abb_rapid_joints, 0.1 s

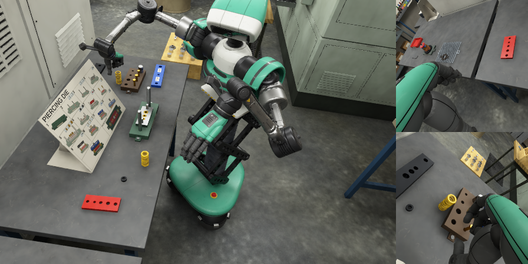R joints 125 56 -124 92 -85 116 -19, 440 -395 1023, -1 1 -100, -68 -73 0, 19, tips 17 23 106, 17 71 108, 6 44 74, -10 40 66, -21 39 60. L joints 70 59 -23 104 65 -105 25, 500 338 1189, 0 0 -100, -100 0 0, 96, tips 15 12 123, 21 -106 124, 4 -106 125, -13 -107 122, -28 -104 102. Torso joints 270. Base. Camera 930 758 1849, -50 -50 -70, -78 62 11
T_ROB_R: MoveAbsJ [124.9,55.8,-124.3,92.4,-84.8,115.8,-18.5], vmax, fine, tool0;
T_ROB_R: g_MoveTo 19.2;
T_ROB_R: Set_thumb [16.6,23.1,106.4];
T_ROB_R: Set_index [16.9,70.9,107.8];
T_ROB_R: Set_middle [6.0,43.7,73.9];
T_ROB_R: Set_ring [-9.6,40.4,66.2];
T_ROB_R: Set_little [-21.3,38.9,59.5];
T_ROB_L: MoveAbsJ [70.5,58.5,-22.5,104.4,65.0,-104.7,25.1], vmax, fine, tool0;
T_ROB_L: g_MoveTo 96.0;
T_ROB_L: Set_thumb [15.1,12.0,123.1];
T_ROB_L: Set_index [21.1,-105.7,124.2];
T_ROB_L: Set_middle [4.0,-106.2,125.3];
T_ROB_L: Set_ring [-12.5,-106.9,121.5];
T_ROB_L: Set_little [-28.1,-104.4,102.2];
Set_torso [270.0];
Set_base [0.0,0.0,0.0];

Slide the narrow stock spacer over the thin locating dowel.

T_ROB_R: MoveAbsJ [126.6,54.1,-128.7,84.1,-81.5,115.6,-17.4], vmax, fine, tool0;
T_ROB_R: g_MoveTo 18.9;
T_ROB_R: Set_thumb [16.7,22.9,106.9];
T_ROB_R: Set_index [16.8,70.5,107.9];
T_ROB_R: Set_middle [6.0,43.7,74.1];
T_ROB_R: Set_little [-21.4,39.0,59.3];
T_ROB_L: MoveAbsJ [70.8,58.4,-22.6,104.3,65.0,-104.9,25.0], vmax, fine, tool0;
Set_torso [268.6];
Set_base [-0.1,0.0,0.0];
